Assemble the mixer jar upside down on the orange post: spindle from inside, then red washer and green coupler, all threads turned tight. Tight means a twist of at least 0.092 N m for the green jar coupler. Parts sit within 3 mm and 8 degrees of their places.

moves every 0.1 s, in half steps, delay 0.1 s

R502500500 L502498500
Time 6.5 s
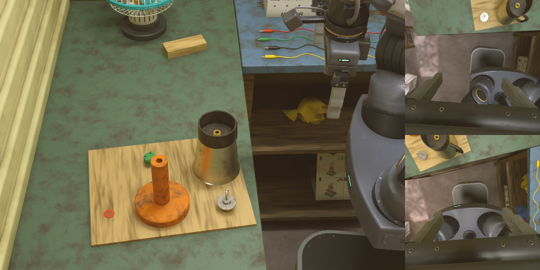C545 R565686521500600500511500599110e622645571 L559674450500600500511500599110e632644443

R502494500 L502494500
R502480500e500482500 L502482500e500482500
R502464500e500464500 L502466500e502464502
R502452500e500456500 L502452500e500456500
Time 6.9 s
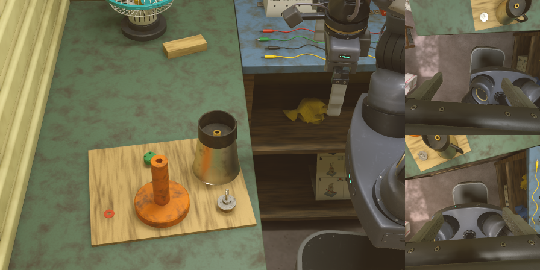C545 R565682520500600500511500599110e622641571 L559670450500600500511500599110e631640443

R502450500e498458498 L502448502e496458496
R502454500e500458500 L502452500e498458498
R502456502e500458500 L502456500e500458500
R502456502e500458500 L502458500e500458500
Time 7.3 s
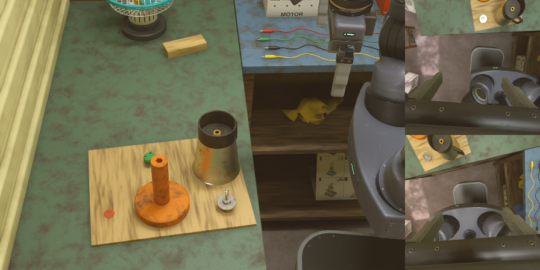C545 R565673520500600500511500599110e622634570 L559660450500600500511500599110e631633443

R502464500e502458502 L502464500e502458502
R502478500e502464502 L502478500e506466504
hold
hold
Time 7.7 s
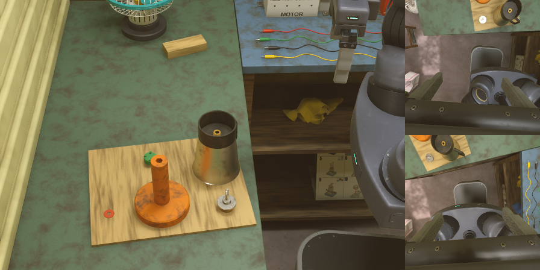C545 R565666521500600500511500599110e622625571 L559654450500600500511500599110e631624443

hold
hold
hold
B503502500
B513508500
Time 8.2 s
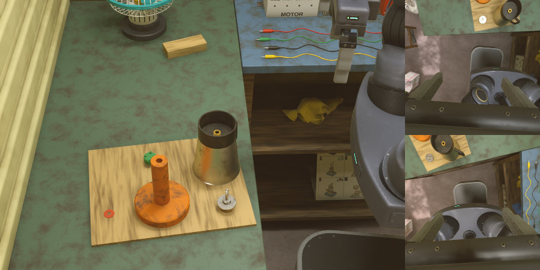C545 R565667521500600500511500599110e622625571 L559654450500600500511500599110e631624443

B526517500
B536523500
B538525500
B534522500
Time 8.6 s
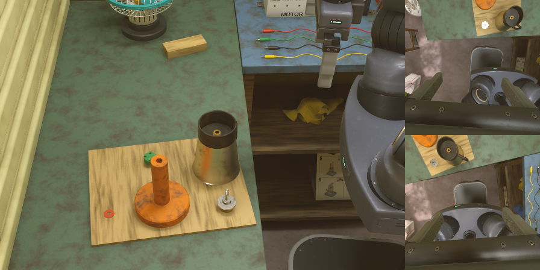C545 R555666516500600500511500599110e612625565 L549654445500600500511500599110e621624438

B523515500
hold
hold
hold
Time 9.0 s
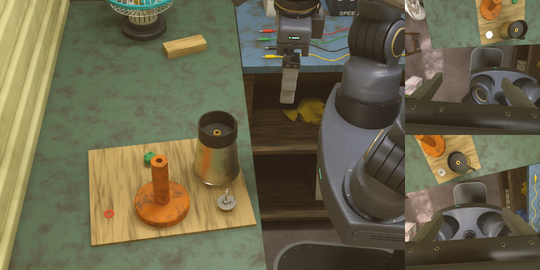C545 R542667509501600500511500599110e601625560 L536655438500600500511500599110e610624433

L500500500
hold
hold
hold
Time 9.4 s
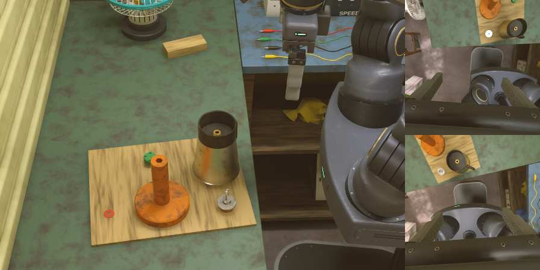C545 R544667510500600500511500599110e601625560 L538654439500600500511500599110e611624433

hold
R514500526 L498524508500502500460
R527500552 L490554516500504500460
R539498577 L484578524500506500460
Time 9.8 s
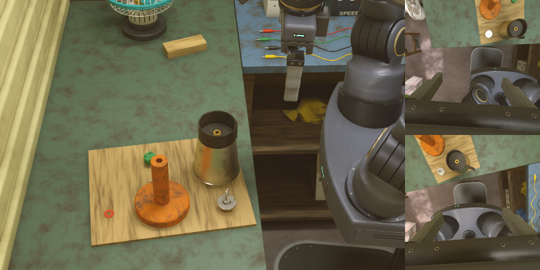C545 R544667512500600500511500599110e602625561 L538656440500600500511500599110e611624433

R548498589 L483592528500510500500
R550500595 L481600528500512502460e490500490
R548500589 L479600528502514502460e482500484
R537498571 L479600528502516502460e465500469
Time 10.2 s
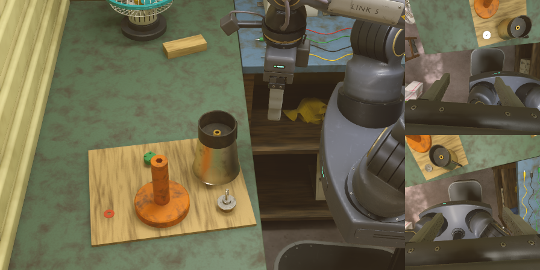C545 R554667530500600500511500599110e616629573 L533676446500600499518501598076e610624431

R525498546 L478596526500518500468e451504449
R512500522 L482580520500516500500e447508445
R504500506 L486562516502512502500e461506469
L488550514502510502500e482494520
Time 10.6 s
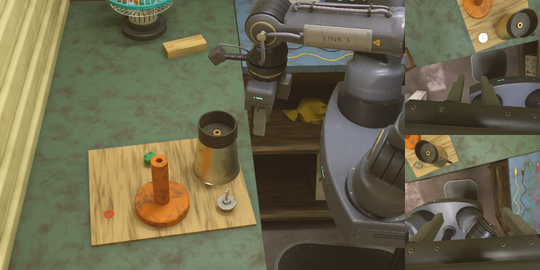C545 R559667542500600500511500599110e624633578 L529698452501600500531500595029e598625421

L488556518500512502500e489486572
L482576524500516502500e478486598
L478592526500518502500e458494595
L478600526502518500500e444504585
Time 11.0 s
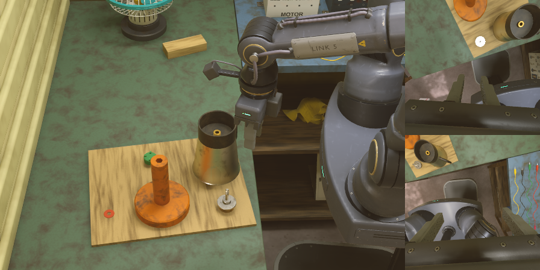C545 R559667542500600500511500599110e624633578 L526711455500600500539500592029e595623434

L478600526502518500500e435512577
L478598526502518502500e432520583
L479600528502516502500e432530597
L480596526500512502500e434540597
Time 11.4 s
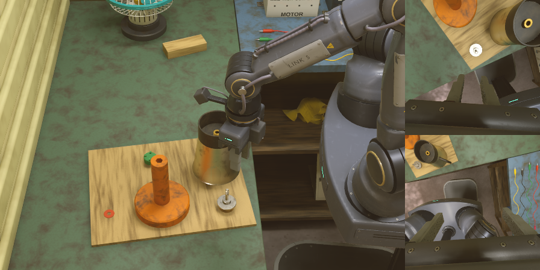C545 R559667542500600500511500599110e624633578 L520736462501600500553500585029e577627459

L482586522500510502500e440544585
L486568516500508502500e453540565
L492542510e471530541
L498518504e488514518
